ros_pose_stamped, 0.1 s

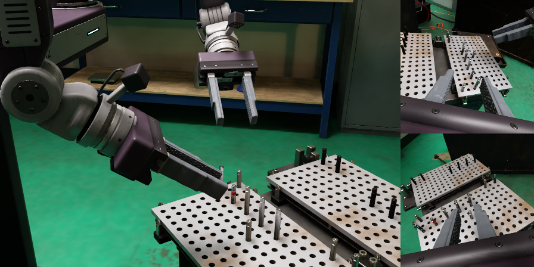R 488 -292 140, 76 31 -57, 37 -93 0, 26. L 492 -71 151, 28 -82 -50, -95 -33 0, 50. Camera 578 -824 455, -18 89 -41, 98 20 0
right_pose: {position: {x: 0.4881, y: -0.2919, z: 0.1403}, orientation: {x: -0.869, y: -0.169, z: -0.457, w: 0.088}}
right_gripper: {position: 0.0260}
left_pose: {position: {x: 0.4920, y: -0.0712, z: 0.1511}, orientation: {x: 0.706, y: -0.503, z: 0.407, w: 0.290}}
left_gripper: {position: 0.0497}

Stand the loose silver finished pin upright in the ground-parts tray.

right_pose: {position: {x: 0.4823, y: -0.2947, z: 0.1460}, orientation: {x: -0.868, y: -0.170, z: -0.457, w: 0.090}}
left_pose: {position: {x: 0.4925, y: -0.0712, z: 0.1508}, orientation: {x: 0.706, y: -0.503, z: 0.406, w: 0.290}}
